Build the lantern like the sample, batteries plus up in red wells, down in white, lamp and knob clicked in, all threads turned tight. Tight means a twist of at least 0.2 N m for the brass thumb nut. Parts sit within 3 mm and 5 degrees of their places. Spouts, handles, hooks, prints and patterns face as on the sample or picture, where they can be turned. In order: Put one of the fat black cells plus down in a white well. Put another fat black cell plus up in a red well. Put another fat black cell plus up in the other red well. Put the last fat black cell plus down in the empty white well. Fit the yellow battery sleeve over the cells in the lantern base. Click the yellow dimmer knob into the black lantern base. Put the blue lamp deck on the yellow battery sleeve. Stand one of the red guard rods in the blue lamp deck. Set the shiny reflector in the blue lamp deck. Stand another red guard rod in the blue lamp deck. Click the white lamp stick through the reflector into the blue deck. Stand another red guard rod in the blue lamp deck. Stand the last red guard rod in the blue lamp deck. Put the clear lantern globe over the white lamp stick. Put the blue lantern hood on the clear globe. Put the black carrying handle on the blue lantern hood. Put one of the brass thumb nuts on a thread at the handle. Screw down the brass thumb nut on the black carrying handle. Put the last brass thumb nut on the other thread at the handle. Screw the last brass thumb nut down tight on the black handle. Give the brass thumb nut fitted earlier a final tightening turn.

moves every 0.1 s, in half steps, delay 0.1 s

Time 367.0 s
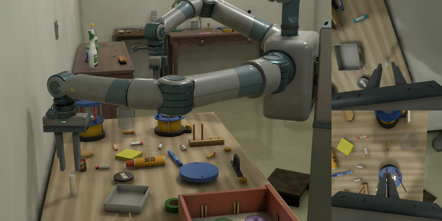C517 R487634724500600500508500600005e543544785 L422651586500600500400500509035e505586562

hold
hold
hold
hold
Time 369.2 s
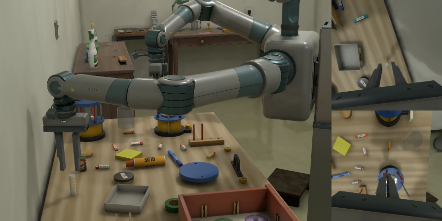C517 R487640723500600500508500600005e542547785 L422651586500600500400500509035e505587562

R504498501
hold
hold
hold
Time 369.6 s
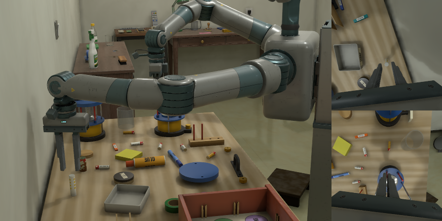C517 R487640723500600500508500600005e542547785 L422651586500600500400500509035e505587562

hold
hold
R502498501500500500513 L505510504
L504524506
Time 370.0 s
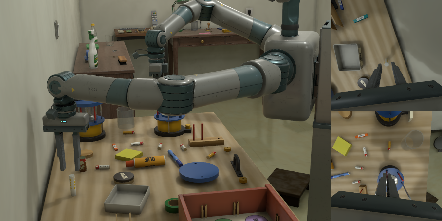C517 R487640723500600500508500600005e542547785 L422651586500600500400500509035e505587562

L504538506
L503544503
L504544501
L504536501
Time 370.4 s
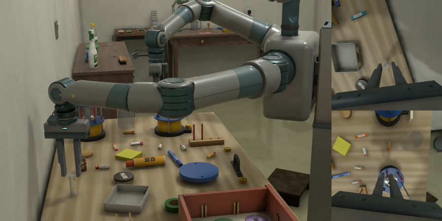C517 R487640723500600500508500600018e542547785 L422657587500600500400500509035e505588562

L504524501
hold
hold
L504498501500500500465
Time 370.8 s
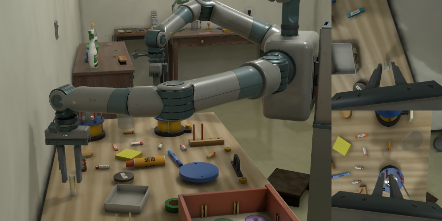C517 R487640723500600500508500600018e542547785 L422662587500600500400500509035e505590562

hold
hold
hold
hold
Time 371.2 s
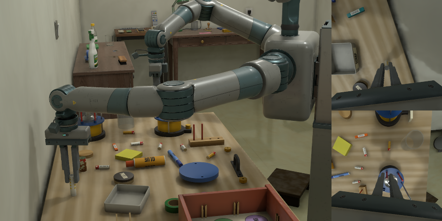C517 R487640723500600500508500600018e542547785 L423662587500600500400500509017e505590562

hold
R504486501 L502484501
R504472501 L502468501
R504440501 L502434501
R503412503 L504404501
R503380514 L504370501e491452514
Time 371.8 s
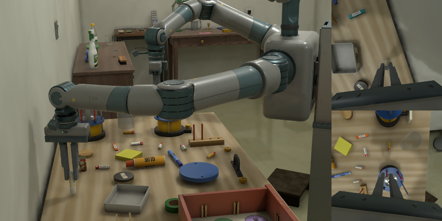C517 R487637723500600500508500600018e543546785 L422658587500600500400500509017e505589562

R506366530 L505348504
R508368559 L508334512
R511386590e549458546 L515332523500498500500
R511416622e553474568 L528344545498496499500
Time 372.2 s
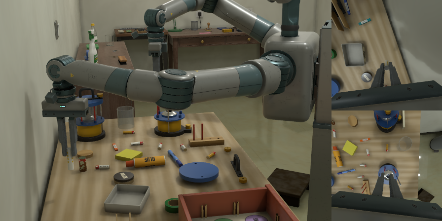C517 R487617727499600500508500600018e549538787 L423636587500600500400500509017e504581563

R513444644e555490581 L540364569498492499500
R514470660e556510588 L556396599498490499500
R514482666e556518588 L566426624500488500500
R513490668e556524583 L578458639500486500500e494478515
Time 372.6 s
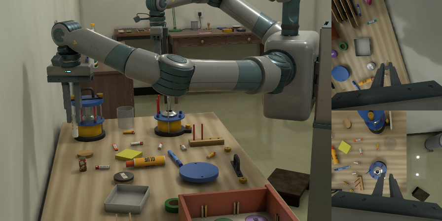C517 R489606748500600500508500600018e558534799 L428613596499600500400499505017e503573566

R514490666e554524578 L582478649501486498500e491476518
R514494664e550528571 L587492653503484499500e486478525
R515498658e547528563 L586498655503484497500e478482536
R512510635 L588500656503484497500e473482543
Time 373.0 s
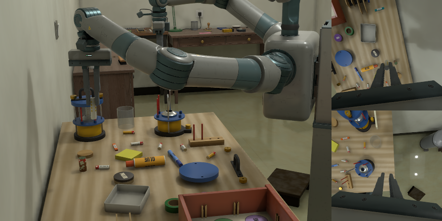C517 R491604775500600500508500600018e568538813 L440608619499600499400499497017e502569568

R509520606 L586500655503484497500
R507526567 L587500658501484498500
R505528536 L587502658501484498500
R503520514 L587502658501484498500e456474586
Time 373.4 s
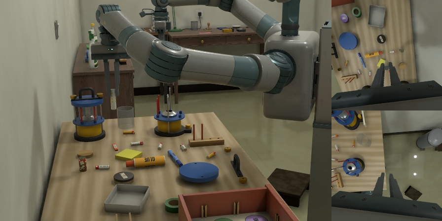C517 R493607794500600500508500600018e574542821 L454608643499600499401499488017e498566575

L586502657503484499500e459466596
R503502499 L586500655503484499500
L586500657503484499500
L587500658503484499500
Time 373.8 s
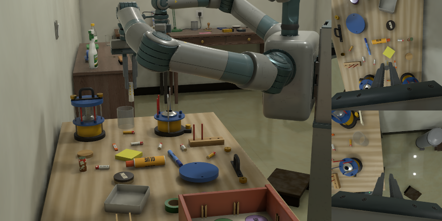C517 R493610796500600500508500600018e574544822 L467608668499600499402499479017e492560590

L586500657503484499500e469466632
L586500655503486499500e476466636
L585500652503484499500e484464642
L585506652501484498500
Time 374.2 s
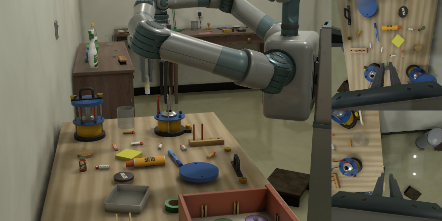C517 R493610796500600500508500600018e574543822 L480608693499600499404499471017e487554610

L584516650503484499500
L576540636502486501500
L565568615502488501500
L548600582
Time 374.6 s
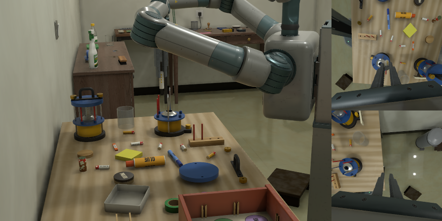C517 R493610796500600500508500600018e574544822 L494611717500600499407499462017e486551633

L531620553
L517620528503498499500
L508602512
L504574501
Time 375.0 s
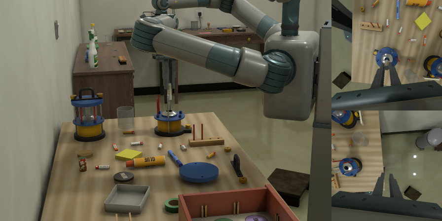C517 R493610796500600500508500600018e574544822 L500628729500600499409499459017e484559646

L503546497
hold
L501508498
L501502498
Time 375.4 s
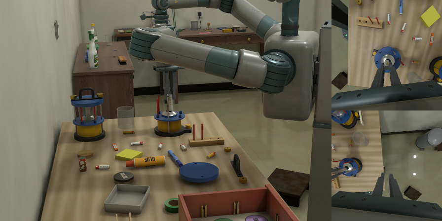C517 R493610796500600500508500600018e575544822 L501638729500600500409500459017e482565646

hold
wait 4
R501498496 L502498494
R500496494
hold
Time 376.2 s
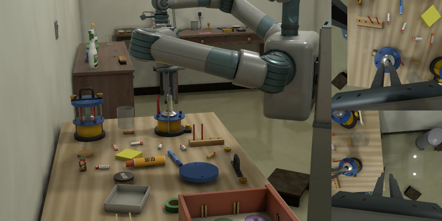C517 R493610796500600500508500600018e574544822 L500638729500600500409500459017e482565646

hold
L501500498
R503498499
hold
hold
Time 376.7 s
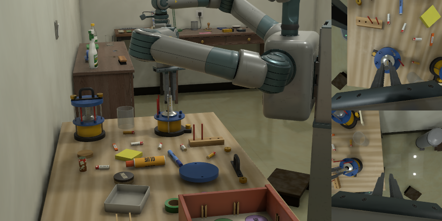C517 R493609795500600500508500600018e574543821 L500639729500600500409500459017e482565646

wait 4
L501500498
L496502499
L496506500
L496510500
L497510501
L498512499
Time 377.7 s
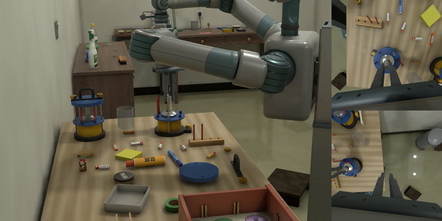C517 R493610795500600500508500600018e574543821 L500640729500600500409500459017e482566646

L500512500
L501514498
L501514498
L501498498
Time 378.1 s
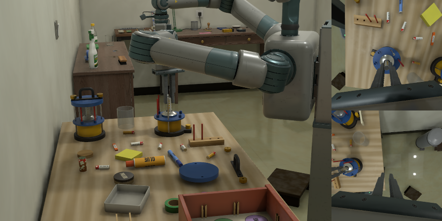C517 R493609795500600500508500600018e574543821 L499641729500600500409500459017e482567646

hold
hold
hold
hold
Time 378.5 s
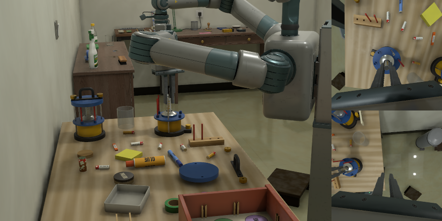C517 R493610795500600500508500600018e574544821 L499642729500600500409500459017e481568646

hold
hold
hold
L501500498
L501504498
